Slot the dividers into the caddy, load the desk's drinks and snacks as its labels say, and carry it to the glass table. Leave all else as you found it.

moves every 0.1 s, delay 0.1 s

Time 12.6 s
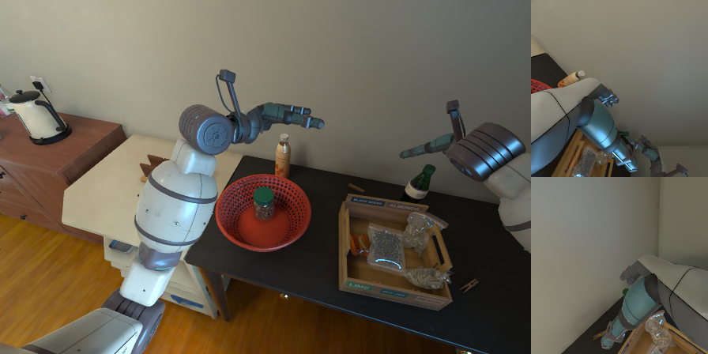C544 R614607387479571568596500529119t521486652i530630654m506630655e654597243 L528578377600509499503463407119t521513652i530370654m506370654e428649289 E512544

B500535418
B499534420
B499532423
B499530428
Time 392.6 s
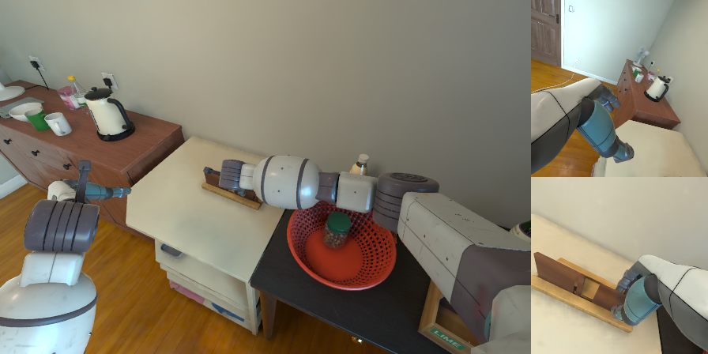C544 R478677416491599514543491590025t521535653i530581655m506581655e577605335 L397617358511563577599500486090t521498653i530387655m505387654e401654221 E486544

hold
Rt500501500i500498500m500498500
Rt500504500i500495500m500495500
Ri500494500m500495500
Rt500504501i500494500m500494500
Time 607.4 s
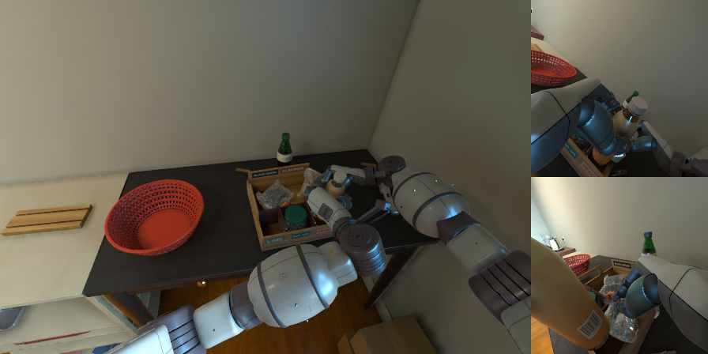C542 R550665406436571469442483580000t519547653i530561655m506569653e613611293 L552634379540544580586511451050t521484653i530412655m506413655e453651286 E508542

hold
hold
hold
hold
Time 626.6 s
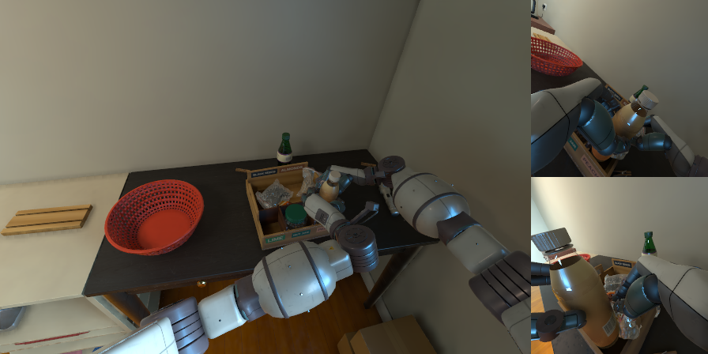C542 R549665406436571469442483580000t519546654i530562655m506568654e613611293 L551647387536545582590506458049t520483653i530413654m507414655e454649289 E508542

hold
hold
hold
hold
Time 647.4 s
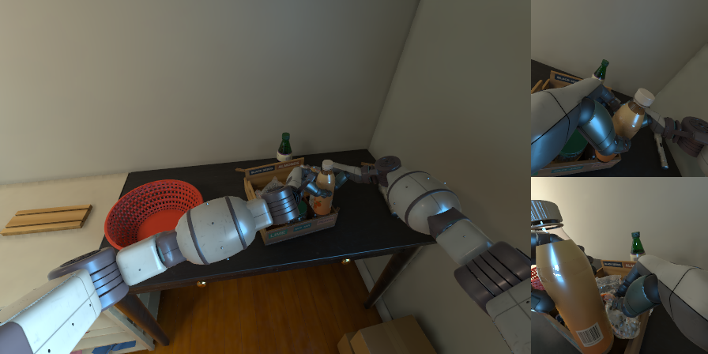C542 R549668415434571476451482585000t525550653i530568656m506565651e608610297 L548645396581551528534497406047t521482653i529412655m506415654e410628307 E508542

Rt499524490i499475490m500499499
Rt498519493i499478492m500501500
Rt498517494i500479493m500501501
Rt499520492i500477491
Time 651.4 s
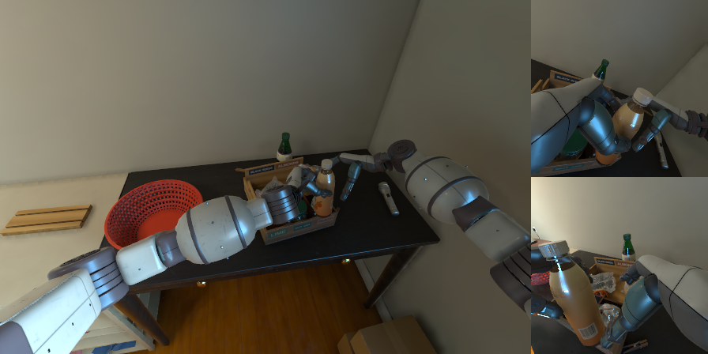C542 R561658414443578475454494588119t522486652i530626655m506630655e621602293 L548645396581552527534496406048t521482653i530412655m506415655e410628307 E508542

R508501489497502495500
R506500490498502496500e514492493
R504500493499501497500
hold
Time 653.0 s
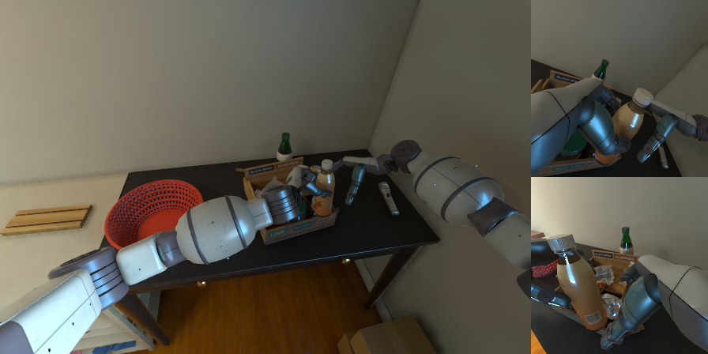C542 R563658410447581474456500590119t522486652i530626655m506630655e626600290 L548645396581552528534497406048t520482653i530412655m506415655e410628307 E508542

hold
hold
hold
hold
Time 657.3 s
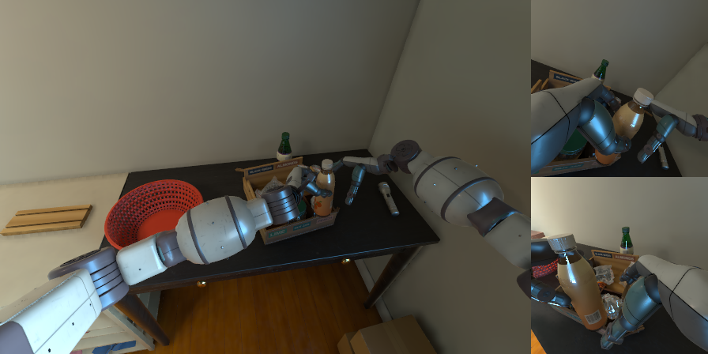C542 R563658410447581474456500590119t522486652i530626655m506630655e626600290 L548645396581552528534497406047t521482653i530412655m506416654e410628307 E508542

hold
hold
hold
hold
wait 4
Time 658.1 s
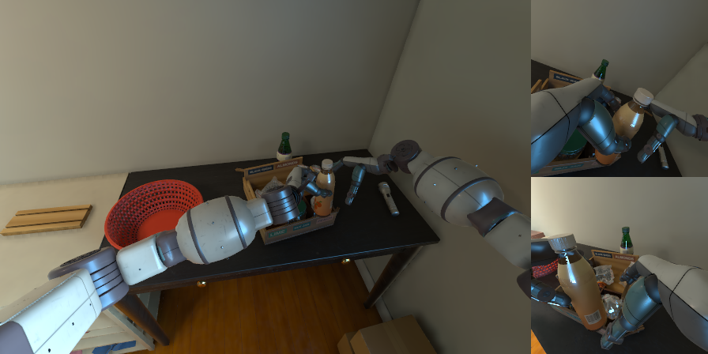C542 R564658410447581474456500590119t522486652i530626655m506630655e626600290 L548645396581552528534497406047t521482653i530412655m506416654e410628307 E508542

hold
hold
hold
hold
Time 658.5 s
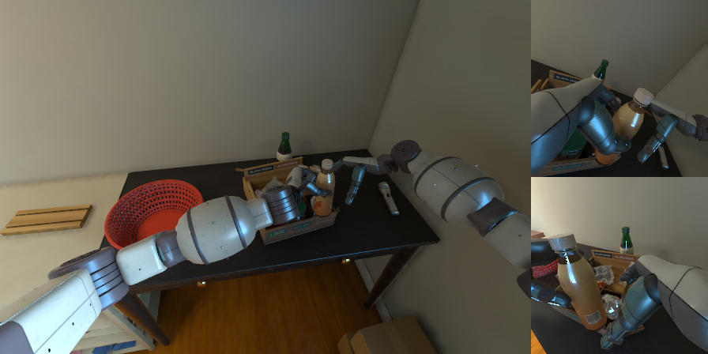C542 R563658410447581474456500590119t522486652i530626655m506630655e626600290 L548645396581552528534497406047t521482653i530412655m506416654e410628307 E508542

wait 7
Lt504471495
hold
hold
hold
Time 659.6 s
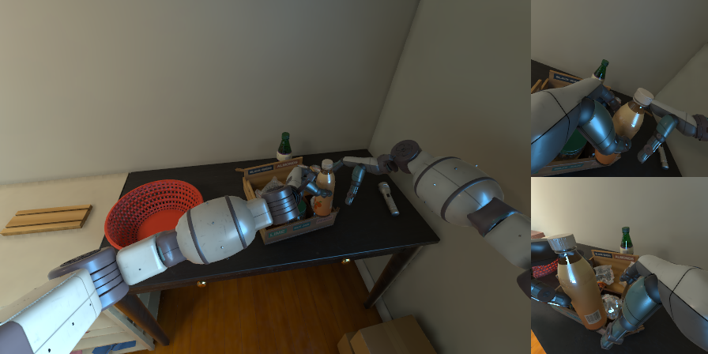C542 R563658410447581474456500590119t522486652i530626655m506630655e626600290 L548645396581552528534497406047t521482653i530412655m506416654e410628307 E508542

hold
hold
hold
hold
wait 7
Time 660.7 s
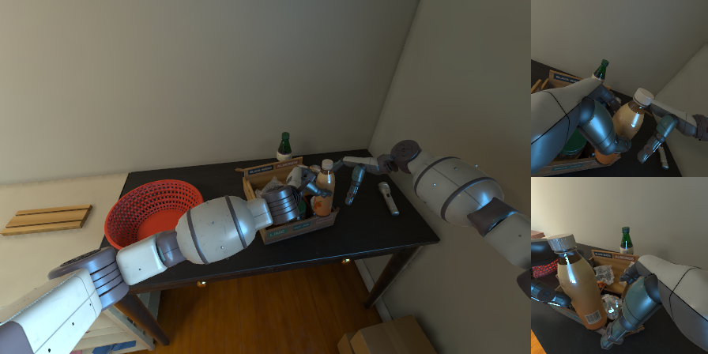C542 R563658410447581474456500590119t522486652i530626655m506630655e626600290 L548645396581552528534497406047t521482653i530412655m506415654e410628307 E508542

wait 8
Ri500506498
Rt500493497i500514494m500505497
Rt500482491i500522489m500514492
Rt500475484i500525483m500523484
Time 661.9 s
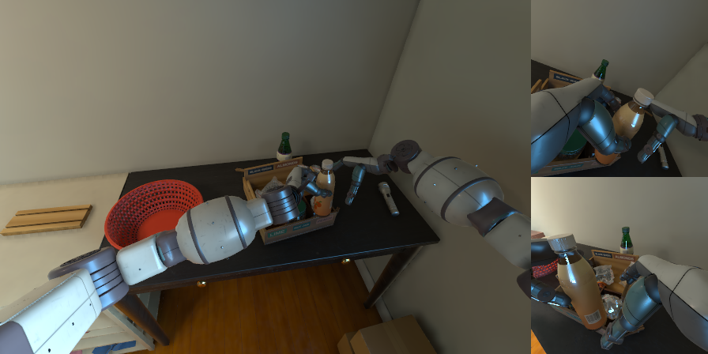C542 R564658410447581474456500590119t522482650i530633652m506633653e626600290 L548645396581552528534497406047t521482653i530412655m506416654e410628307 E508542

Rt496478483i500523482m500523482
Rt498488489i500514486m500513488
Rt500494493i500507491m500508492
hold
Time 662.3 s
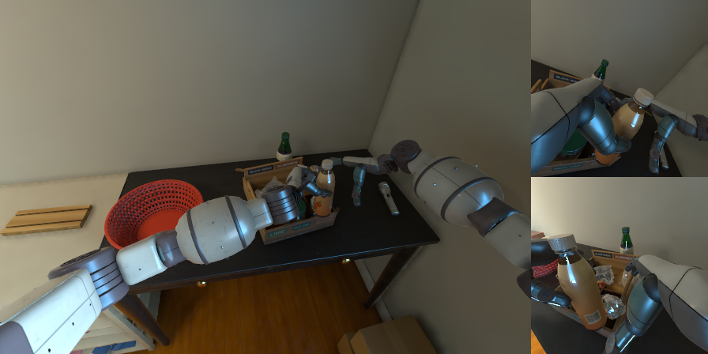C542 R564658410447581474456500590119t520457633i530658634m506657635e626600290 L548645396581552528534497406047t521482653i530412655m506416654e410628307 E508542

hold
hold
hold
R499501499t500501500i500499501m500499501
R498502499t500505503i500496504m500495504
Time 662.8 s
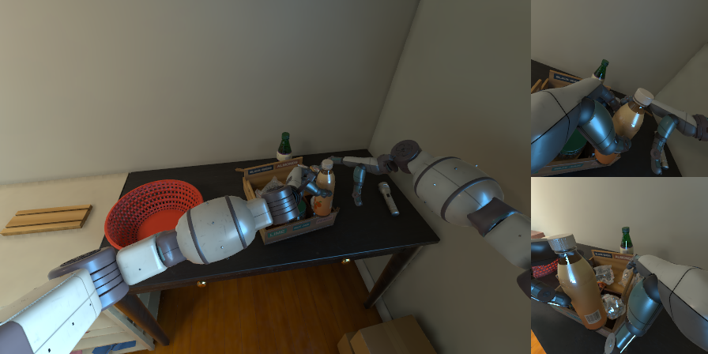C542 R563658410447581474456500590119t521455630i530659631m506660632e626600290 L548645396581552528534497406047t521482653i530412655m506415654e410628307 E508542

R497502499500500499500t500508508i500492508m500492508
R497502499t500511510i500490509m500490509
R497502499t500512509i500489509m500490509
R497503498501500499500t500511508i500489509m500489509
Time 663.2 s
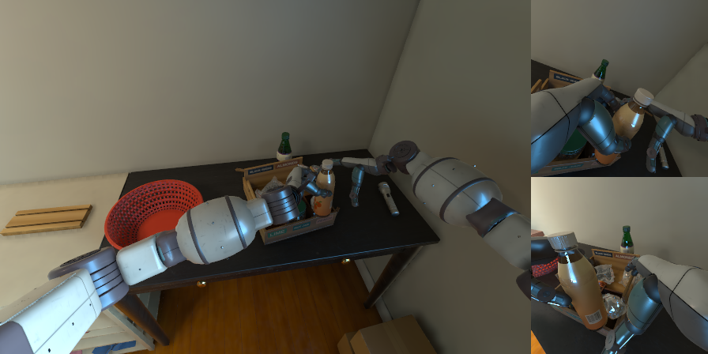C542 R563659410448582474456500590119t521465639i530650640m506651641e626600290 L548645396581552528534497406047t521482653i530412655m506415654e410628307 E508542

R497502499i500495504m500493505
R498501499t500504503i500495504m500495504
R497502499500500499500t500502501i500496503m500496503
R497503498t500502501m500497502
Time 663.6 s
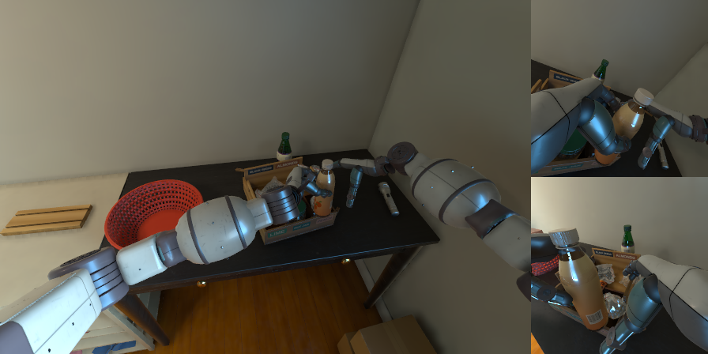C542 R561660409449582475456500590119t521475646i529642647m506642648e626600290 L548645396581552528534497406047t521482653i530412655m506416654e410628307 E508542

R497502499500499499500t500501500i500493503m500496501
R497503498500499499500t500513503i500487504m500492502
R496504498500500499500t501521505i500483505m500489502
R497504499500500499500t500497499i501505498m500502500
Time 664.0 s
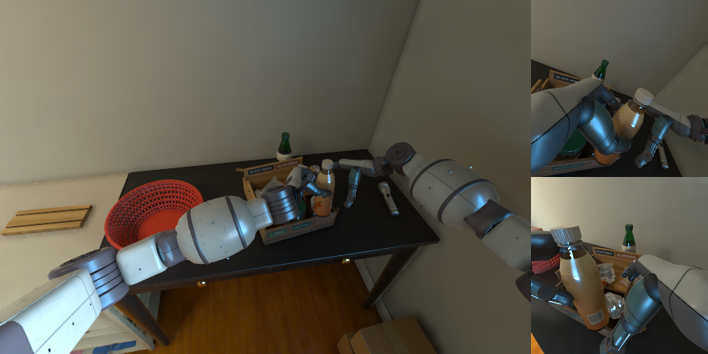C542 R560662409450583475455500589119t521483648i529630651m506636650e626601289 L548645396581552528534497406047t521482653i530412655m506416654e410628307 E508542

R498503499t500490497m499506499
R497504498500500499500m499508499
Rm499505499
Rm498502499
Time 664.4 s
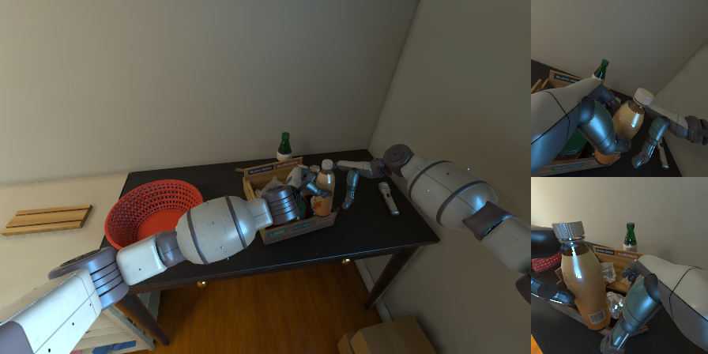C542 R559663408451584476455499589119t521478647i530638649m507641649e627601289 L548645396581552528534497406047t521482653i530412655m506416654e410628307 E508542

Rt500499500
hold
R500500500m498500500
R496503499m498499500
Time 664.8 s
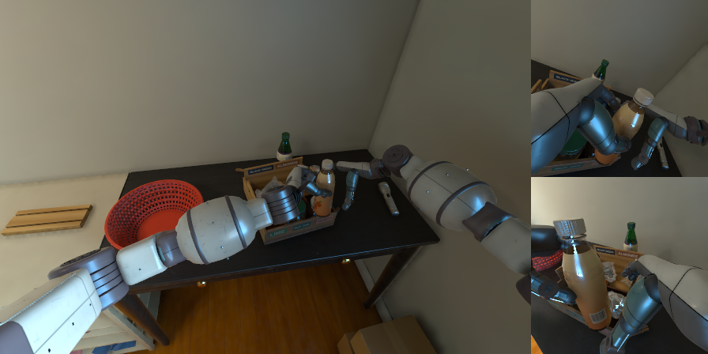C542 R559663408451584476455499589119t521477647i530638649m506641649e626601289 L548645396581552528534497406047t521482653i530412655m506415654e410628307 E508542

R492506497
R489508496
R489507496m500499501
R490507496
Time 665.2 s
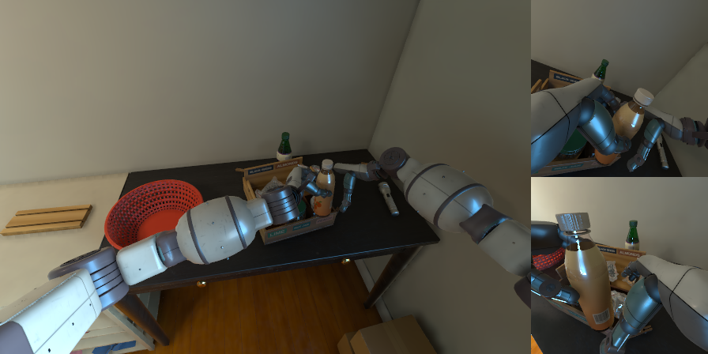C542 R556665407451584476455500589119t521477647i530638649m505640649e626603289 L548645396581552528534497406047t521482653i530412655m506415654e410628307 E508542

R491509496
R493510497m501499500
R494510497
R495510497
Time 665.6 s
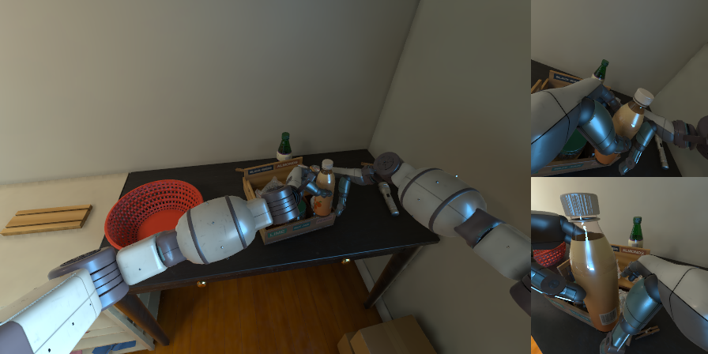C542 R553669406451584476455500589119t521477647i530638649m505639649e624605288 L548645396581552528534497406047t521482653i530412655m506415654e410628307 E508542

R495509497
R497506498
hold
hold
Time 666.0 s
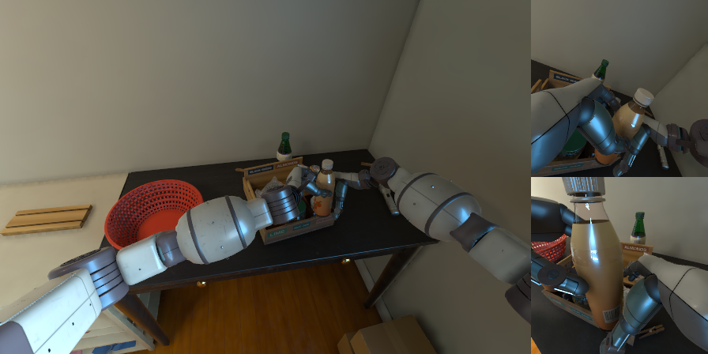C542 R551672405451584476455500589119t521477647i530638649m506639649e624606288 L548645396581552528534497406047t521482653i530412655m506415654e410628307 E508542

hold
Rt500503502i500497502m500497502
Rt500507504i500493504m500493504
Rt500510505i500490505m500490505
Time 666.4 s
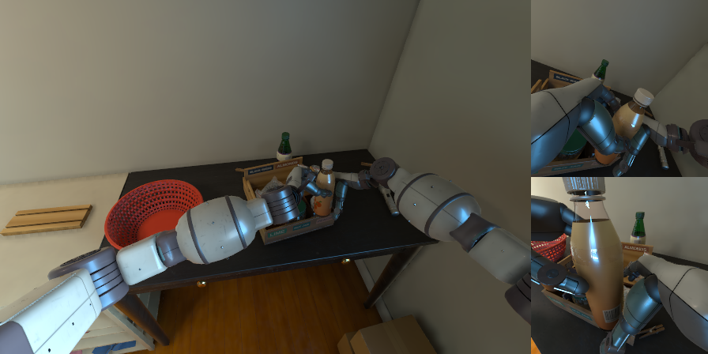C542 R551672405451584476455500589119t521478648i530637650m506637651e624606288 L548645396581552528534497406047t521482653i530412655m506415654e410628307 E508542

Rt500511505i500490504m500489503
Rt500510503i500490502m500489501 Lm500504499
Rt500509502i500492501m500490500
Rt501501500i500492500m500501500
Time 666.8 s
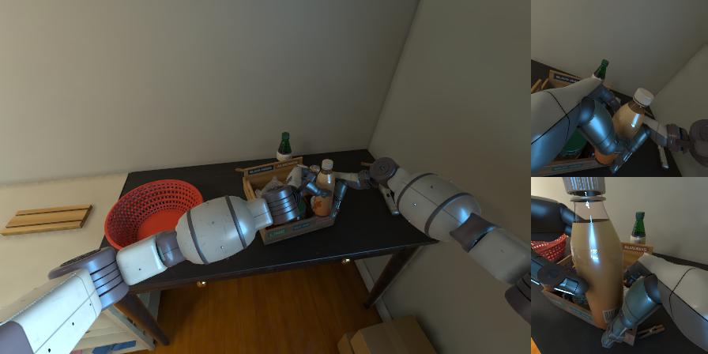C542 R551672405451584476455500589115t520489652i530623654m506626654e624606288 L548645396581552528534497406048t521482653i530412655m506415654e410628307 E508542

R499500499t501501501
Ri500495500
Rt501504502i500498501m500497501
Rt501515503i499492501m500492501
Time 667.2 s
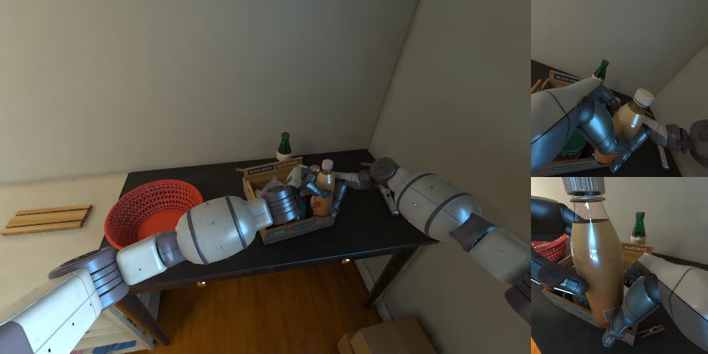C542 R551672405451584476455499589112t520490653i530617654m506628654e624607288 L548645396581552528534497406048t520482653i530412655m506415654e410628307 E508542

Rt501529504i499483501m500488501
Rt502539504i499476500m500485500
Rt504532502i499476500m500485500
R500500499499500499500t504530500m500488500
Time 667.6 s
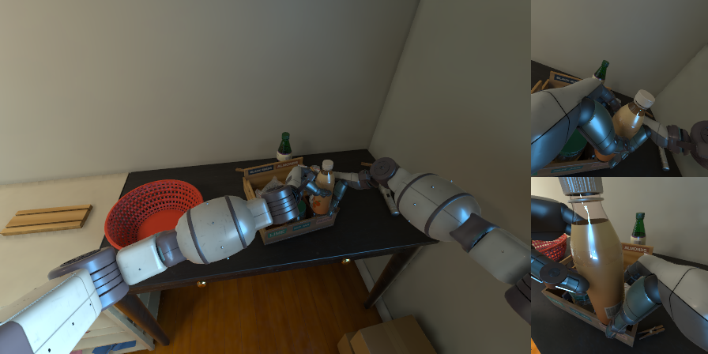C542 R551672405451584476455499589092t518505656i530613655m506622655e624607288 L548644397581552528535498406048t519482653i530412655m506414655e410628307 E508542

Rt504528499i499477499m500488500 Lm500507499
Rt504528499
Ri499477499m500488500
Rt505527498i499477499m500488500 Lt508471495m500507498
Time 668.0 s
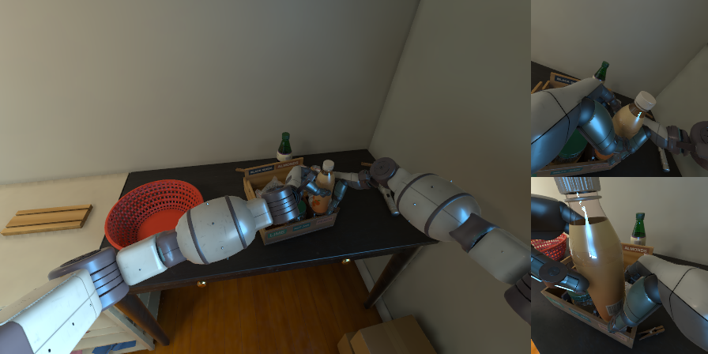C542 R551672405451584477455499589086t517509656i530611655m506620655e624607288 L548644397581552529535498406048t519482653i530412655m506414655e410628307 E508542

hold
Ri499477499
Rt505527498i499476499m500488500
R500500499m500488499
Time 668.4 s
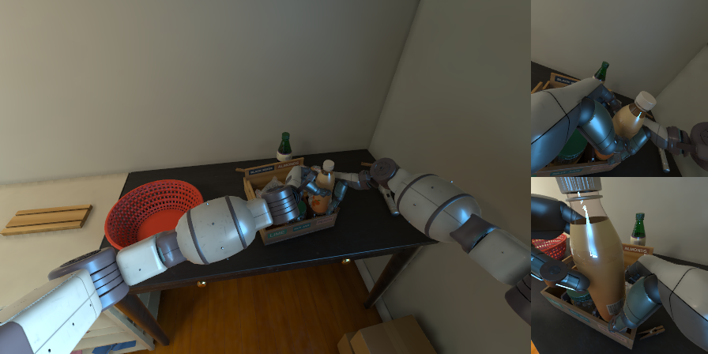C542 R551672405451584477455498589084t517510655i530610655m506618655e624607287 L548644397581551529535498406048t519482653i530412655m506414655e410628307 E508542

hold
Ri499477498
Rt506527497i499477498m500488499
Ri499477498
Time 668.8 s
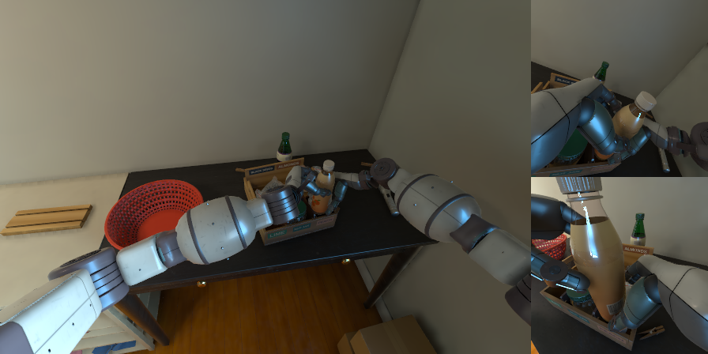C542 R551672405451584477455498589081t517511655i530608655m505616655e624607287 L548644397581552529535499406048t519482653i530412655m506414655e410628307 E508542

Rt506528497i499477498
Rt505525497i499478498
Rt505491499i499506500m501498500 Lt509471495i499522494
Rt505489498i499508499
